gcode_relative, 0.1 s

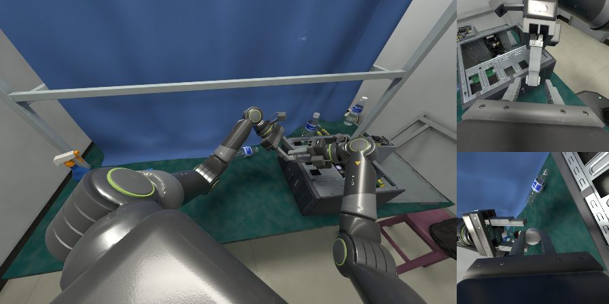R 612 90 257, -5 80 -60, 17 -59 -79, 30. L 608 112 269, 18 -78 -60, -98 -15 -11, 50. Camera 122 50 707, 56 42 -71, 60 -80 0

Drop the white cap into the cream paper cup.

T1 G91 G1 X0.0 Y0.0 Z0.0 A0.0 B0.0 C0.0 S24.8
T2 G91 G1 X0.7 Y-5.9 Z-4.1 A0.0 B0.0 C0.0 S45.8
